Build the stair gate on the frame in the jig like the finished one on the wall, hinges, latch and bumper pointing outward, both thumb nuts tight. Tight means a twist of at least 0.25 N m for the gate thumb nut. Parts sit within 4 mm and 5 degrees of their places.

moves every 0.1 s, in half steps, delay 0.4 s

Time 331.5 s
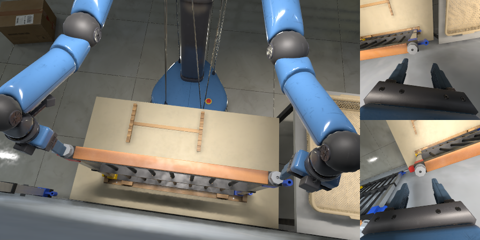C570 R403672292495599488595501469060e429646369 L574670266501599483589491455060e569644349

hold
hold
hold
hold
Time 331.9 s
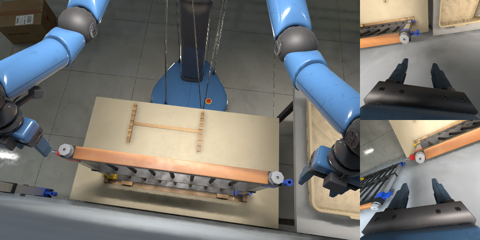C570 R402663290493598482595501469060e428642368 L578661263502597476590488457060e571641348

hold
L499502502
hold
hold
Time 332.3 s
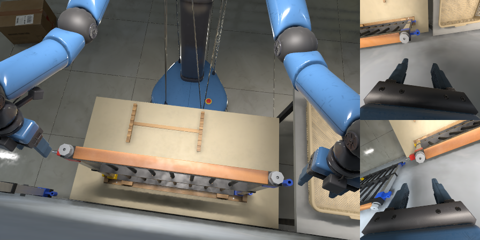C570 R402664290493598482595501469060e428642368 L578662263502597476590487457060e571641348

hold
L500500500
hold
hold
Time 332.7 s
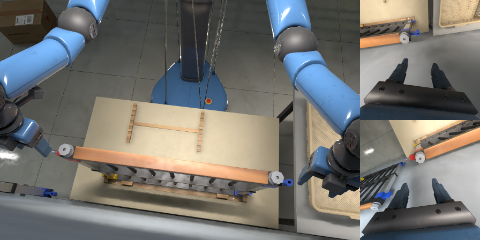C570 R402664290493598482595501469060e428642368 L577662263502597476590487457060e571641348

R499498502
hold
hold
hold
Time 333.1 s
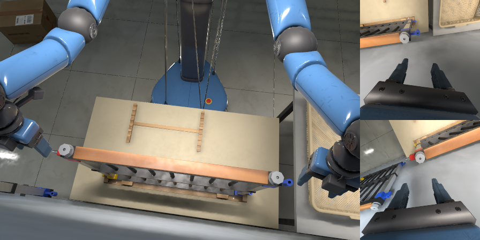C570 R402664290493598482595501469060e428642368 L577662263502597476590487457060e571641348

hold
hold
hold
hold
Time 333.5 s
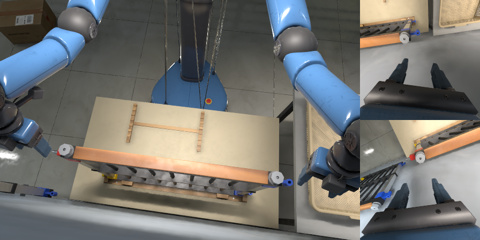C570 R401664290493598482595501469060e428642368 L577662263502597476590487457060e571641348

done
